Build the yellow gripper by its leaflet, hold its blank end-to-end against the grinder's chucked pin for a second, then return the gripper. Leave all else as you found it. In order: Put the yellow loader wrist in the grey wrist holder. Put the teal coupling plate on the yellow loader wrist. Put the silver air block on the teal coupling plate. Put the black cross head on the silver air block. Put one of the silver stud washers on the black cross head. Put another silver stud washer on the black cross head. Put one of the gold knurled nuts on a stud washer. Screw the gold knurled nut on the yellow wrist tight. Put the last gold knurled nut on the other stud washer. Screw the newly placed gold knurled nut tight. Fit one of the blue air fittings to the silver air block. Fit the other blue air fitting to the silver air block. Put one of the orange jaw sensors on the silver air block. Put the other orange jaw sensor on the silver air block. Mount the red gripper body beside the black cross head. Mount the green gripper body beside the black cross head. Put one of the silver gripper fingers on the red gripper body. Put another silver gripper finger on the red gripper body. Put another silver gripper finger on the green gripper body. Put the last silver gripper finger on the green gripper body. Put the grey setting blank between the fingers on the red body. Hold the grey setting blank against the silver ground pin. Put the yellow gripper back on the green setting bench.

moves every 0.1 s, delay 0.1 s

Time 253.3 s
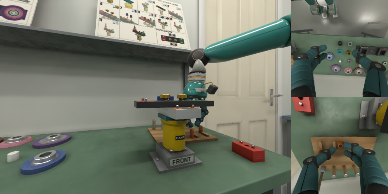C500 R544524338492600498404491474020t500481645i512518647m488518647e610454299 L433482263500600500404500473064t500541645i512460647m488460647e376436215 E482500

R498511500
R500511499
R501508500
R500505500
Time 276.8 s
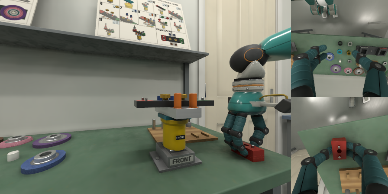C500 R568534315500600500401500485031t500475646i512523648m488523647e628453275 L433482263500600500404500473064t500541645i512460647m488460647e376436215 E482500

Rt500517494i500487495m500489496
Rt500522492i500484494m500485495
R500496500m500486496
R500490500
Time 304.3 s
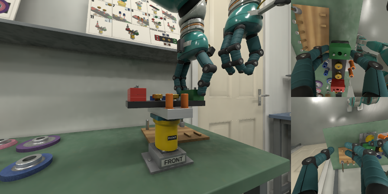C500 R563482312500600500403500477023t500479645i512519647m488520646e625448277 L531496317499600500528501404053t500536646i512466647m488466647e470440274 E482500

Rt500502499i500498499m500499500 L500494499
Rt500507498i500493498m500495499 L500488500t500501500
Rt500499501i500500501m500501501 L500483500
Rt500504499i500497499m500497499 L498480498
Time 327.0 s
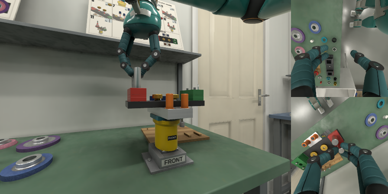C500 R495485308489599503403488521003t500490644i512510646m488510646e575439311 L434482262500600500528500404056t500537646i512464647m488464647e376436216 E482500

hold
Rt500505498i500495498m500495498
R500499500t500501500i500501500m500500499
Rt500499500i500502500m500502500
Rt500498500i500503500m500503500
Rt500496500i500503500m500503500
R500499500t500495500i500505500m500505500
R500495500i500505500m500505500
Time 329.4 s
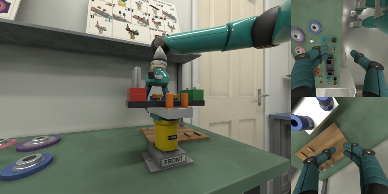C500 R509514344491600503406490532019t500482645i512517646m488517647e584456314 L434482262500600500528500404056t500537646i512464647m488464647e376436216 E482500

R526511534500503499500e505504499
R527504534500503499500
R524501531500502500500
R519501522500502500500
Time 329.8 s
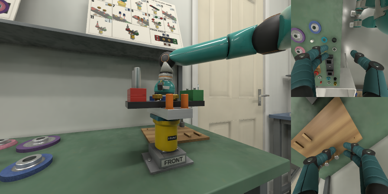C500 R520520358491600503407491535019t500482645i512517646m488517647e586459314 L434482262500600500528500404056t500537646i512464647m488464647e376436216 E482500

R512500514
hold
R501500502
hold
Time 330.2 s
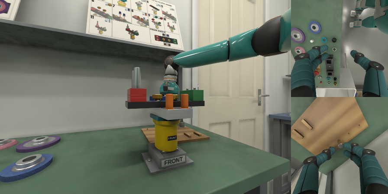C500 R525520365491600503408491537019t500482645i512517646m488517647e587461314 L434482262500600500528500404056t500537646i512464647m488464647e376436216 E482500

R500500500
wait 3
R499501500
R498503500
R498507500500500499500
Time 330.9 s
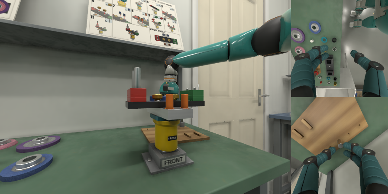C500 R525520365491600503407491537019t500482645i512517646m488517647e587461314 L434482262500600500528500404056t500537646i512464647m488464647e376436216 E482500

R498510501
R499512500
R500511500
R500508500
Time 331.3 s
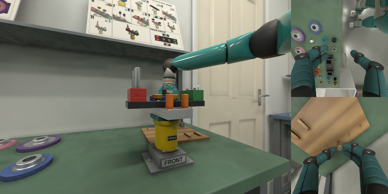C500 R525524365492600503407492537019t500482645i512517646m488517647e586462315 L434482262500600500528500404056t500537646i512464647m488464647e376436216 E482500

R500505500
hold
hold
hold
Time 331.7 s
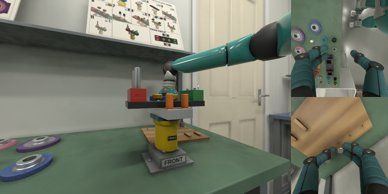C500 R525526365492600503407491537019t500482645i512517646m488517647e586463315 L434482262500600500528500404056t500537646i512464647m488464647e376436216 E482500

Rt500504500i500496500m500495500
hold
Rt500504500i500495500m500495500
Rt500504500i500495500m500495500
Rt500504500i500495500m500495500
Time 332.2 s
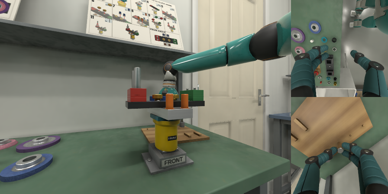C500 R525526365492600503407491537010t500486645i512513646m488513647e586463315 L434482262500600500528500404056t500537646i512464647m488464647e376436216 E482500

Rt500499500i500495500m500497500
Rt500499500i500495500m500500499
Rt500504498i500498499m500496498
Rt500510496i500497498m500493497
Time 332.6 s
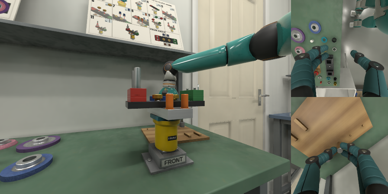C500 R525526365492600503407491537008t500485646i512509647m488511647e586463315 L434482262500600500528500404056t500537646i512464647m488464647e376436216 E482500

Rt500512496i500496498m500492498
R500497500i500495497
R500493500t500509497m500492497
R501489498i500494497m500491496
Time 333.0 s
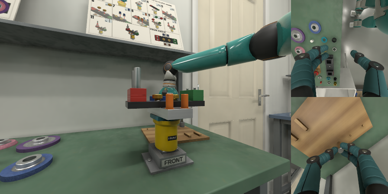C500 R525525365492600503407492537005t500488645i512509646m488511647e586463315 L434482262500600500528500404056t500537646i512464647m488464647e376436216 E482500

R505489493
R511489485500499500500t500509496e517491491
R518489475500498500500e527488485
R521486469500497501500t500510496i500493498e532488481
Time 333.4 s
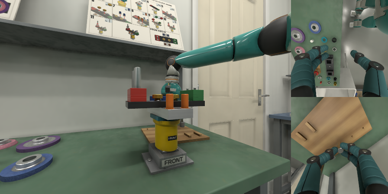C500 R529520358492600504407491535004t500488645i512509646m488510647e593459311 L434482262500600500528500404056t500537646i512464647m488464647e376436216 E482500

R521482466500497501500t500510495i500493497m500490496
R519473466500497500500t500512495i500492497m500489496
R516464466499496500500
R513456468499496500500
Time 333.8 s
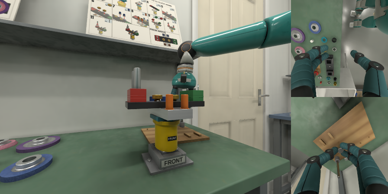C500 R537511345491600504406490532004t500489645i512509646m488510647e603456304 L434482262500600500528500404056t500537646i512464647m488464647e375436216 E482500

R512453469499496500500
R510453470499496501500
R507456470499496501500
R501463472500497500500
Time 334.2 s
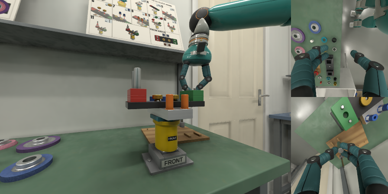C500 R542492332490599503404489526004t500489645i512509646m488510647e611450296 L434482262500600500528500404056t500537646i512464647m488464647e376436216 E482500

R495472475500497500500
R488481477499498500500e495490500
R481488477499498500500
R480494480499498500500
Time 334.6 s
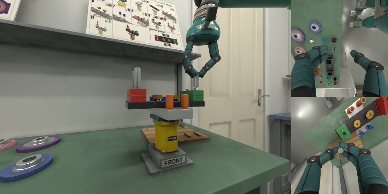C500 R539481321490599503403489523004t500489645i512509646m488510647e611446293 L434482262500600500528500404056t500537646i512464647m488464647e376436216 E482500

R484498486
R490499492500499500500
hold
hold
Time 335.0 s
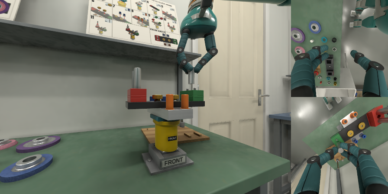C500 R533480316490599503403490520004t500489645i512509646m488510647e608444296 L434482262500600500528500404056t500537646i512464647m488464647e376436216 E482500

hold
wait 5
R500501500
R500501499
R501502498
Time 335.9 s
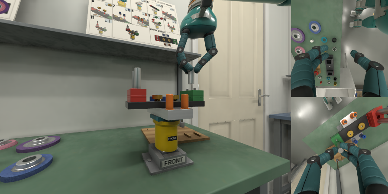C500 R533480316490599503403490520004t500489645i512509646m488510647e608444296 L434482262500600500528500404056t500537646i512464647m488464647e376436216 E482500

R501503497501500500500
R502503496
R502503496501500499500
R502504497501500499500
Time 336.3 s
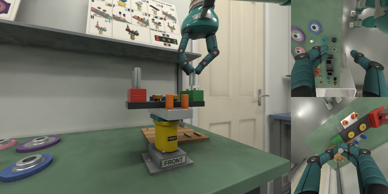C500 R533481314490599504403490520004t500489645i512509646m488510647e609444295 L434482262500600500528500404056t500537646i512464647m488464647e376436216 E482500

R501504497
R501505498
R500505499
R500506500
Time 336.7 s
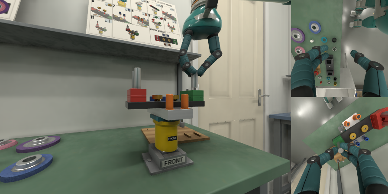C500 R534484313491599505403490520004t500489645i512509646m488510647e609445295 L434482262500600500528500404056t500537646i512464647m488464647e376436216 E482500

R500506500
R500505500
R500506500
R500507500
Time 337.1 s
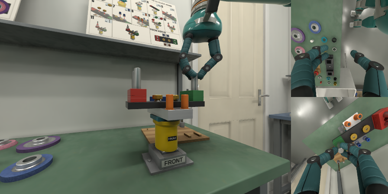C500 R534485313491599505403490520003t500489645i512509646m488510647e610445295 L434482262500600500528500404056t500537646i512464647m488464647e376436216 E482500

R500499500
hold
hold
R500500500
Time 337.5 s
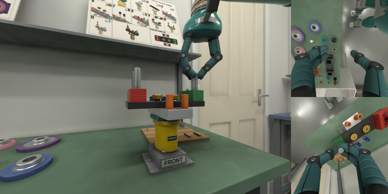C500 R534485313491599504403490520003t500489645i512509646m488510647e610445295 L434482262500600500528500404056t500537646i512464647m488464647e376436216 E482500

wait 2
R500499500
R500497500
hold
R500497500501500500500
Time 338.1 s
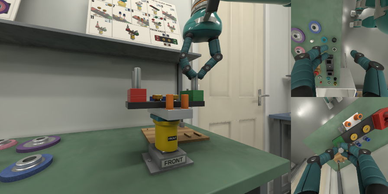C500 R534485313491600504403490520003t500489645i512509646m488510647e610445295 L434482262500600500528500404056t500537646i512464647m488464647e376436216 E482500

hold
R500498500i500490496m500488495
Rt500509496i500492497m500491496
Rt500503499i500497499m500497499
R500499500t500499500i500501500m500501500
Rt500498500i500502500m500502500
Rt500497500i500504500m500503500
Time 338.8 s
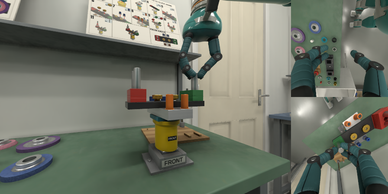C500 R534485313491599505403490520005t500488646i512510647m488511648e609445295 L434482262500600500528500404056t500537646i512464647m488464647e376436216 E482500

Rt500496500i500505500m500504500
R500499500t500494500i500506500m500507499
R500494500t500496500m500505499
R501489500m500503499
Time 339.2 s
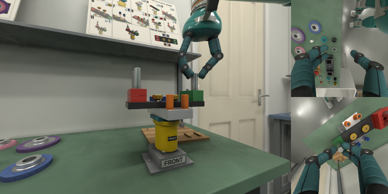C500 R534484313491599505403490520015t500484646i512515647m488515647e609445295 L434482262500600500528500404056t500537646i512464647m488464647e376436216 E482500

R502485501i500501500
R504484503
R510488507500501500500m500499500
R517495512499502500500
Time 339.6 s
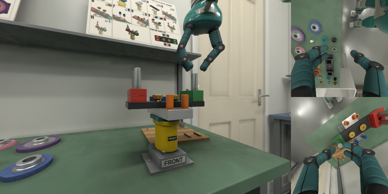C500 R535478314491599505403490520019t500481646i512518647m488518646e609444294 L434482262500600500528500404056t500537646i512464647m488464647e376436216 E482500

R521506518499502500500
R521516522500502500500
R519529526500503499500
R517540527500503499500
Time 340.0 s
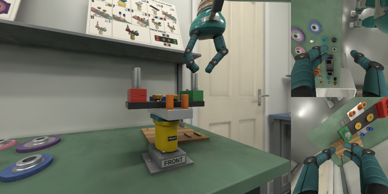C500 R543480321491599504403490523019t500481646i512518647m488517646e613446292 L434482262500600500528500404056t500537646i512464647m488464647e376436216 E482500

R513549526500503500500
R510552524500504500500
R506548522500504500500e500509504
R501541521500503500500e496508508
